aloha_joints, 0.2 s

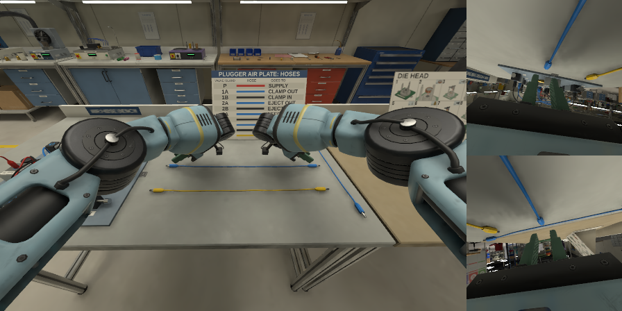R joints 128 8 -124 56 77 -106 -47, 640 -281 51, -2 -81 -58, 100 -2 -1, 23. L joints 126 -5 -129 42 84 -106 -50, 645 199 50, 1 81 -59, -100 1 1, 23. Torso joints 367. Base. Head -1 41. Camera 213 -1 427, 76 -1 -65, -1 -100 0
[2.195, -0.094, -2.244, 0.736, 1.459, -1.846, -0.874, 0.21, 2.227, 0.146, -2.173, 0.975, 1.342, -1.850, -0.822, 0.21, 0.367, 0.000, 0.000, 0.000, -0.014, 0.711]

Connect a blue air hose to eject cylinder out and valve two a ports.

[2.195, -0.094, -2.243, 0.736, 1.459, -1.846, -0.874, 0.21, 2.229, 0.152, -2.173, 0.984, 1.341, -1.850, -0.818, 0.21, 0.367, 0.000, 0.000, 0.000, -0.014, 0.711]
